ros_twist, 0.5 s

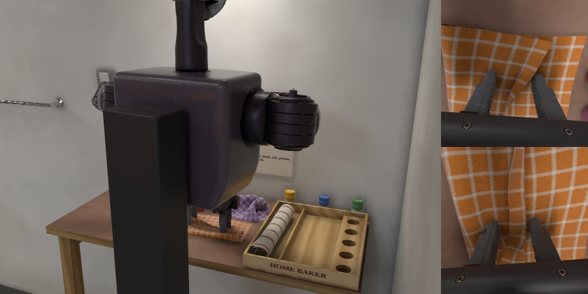R 397 120 17, 0 0 -100, 98 18 0, 35. L 393 256 18, 0 0 -100, 98 18 0, 42. Base. Camera -709 -536 672, 82 50 -28, 52 -85 0

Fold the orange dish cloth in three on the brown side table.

right_twist: {linear: {x: 0.001, y: 0.000, z: 0.000}, angular: {x: -0.01, y: 0.01, z: 0.00}}
right_gripper: {position: 0.023}
left_twist: {linear: {x: 0.000, y: -0.001, z: 0.000}, angular: {x: 0.00, y: -0.01, z: 0.00}}
left_gripper: {position: 0.029}
cmd_vel: {linear: {x: 0.000, y: 0.000}, angular: {z: 0.000}}
